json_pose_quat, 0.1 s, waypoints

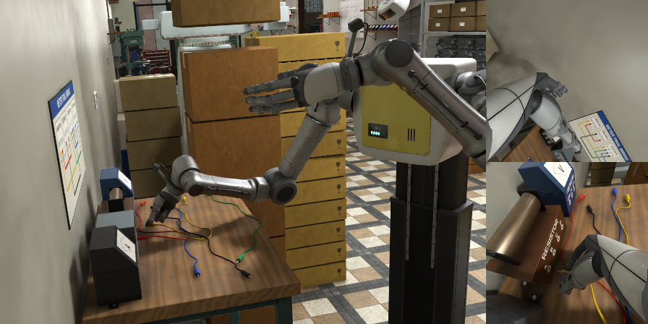R 576 -632 37, 70 -2 -72, -46 -79 -42, 0, tips 18 39 123, 19 61 124, 7 48 69, -11 46 62. L 646 21 540, 19 -98 -8, -95 -20 24, 104, tips 9 10 133, 25 -112 135, 7 -113 135, -11 -113 131. Base. Camera 1360 723 656, -65 -72 -27, -73 68 -6
{"right": {"position": [0.576, -0.632, 0.037], "rotation": [0.112, -0.874, 0.307, -0.359], "gripper": 0.000, "thumb": [0.018, 0.039, 0.123], "index": [0.019, 0.061, 0.124], "middle": [0.007, 0.048, 0.069], "ring": [-0.011, 0.046, 0.062]}, "left": {"position": [0.646, 0.021, 0.540], "rotation": [0.493, 0.618, -0.395, 0.467], "gripper": 0.104, "thumb": [0.009, 0.010, 0.133], "index": [0.025, -0.112, 0.135], "middle": [0.007, -0.113, 0.135], "ring": [-0.011, -0.113, 0.131]}, "base": [0.000, 0.000, 0.000]}

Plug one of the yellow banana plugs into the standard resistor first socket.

{"right": {"position": [0.585, -0.639, 0.037], "rotation": [0.119, -0.884, 0.308, -0.332], "thumb": [0.020, 0.045, 0.121], "index": [0.020, 0.055, 0.121], "ring": [-0.011, 0.047, 0.061]}, "left": {"rotation": [0.493, 0.618, -0.395, 0.468]}}
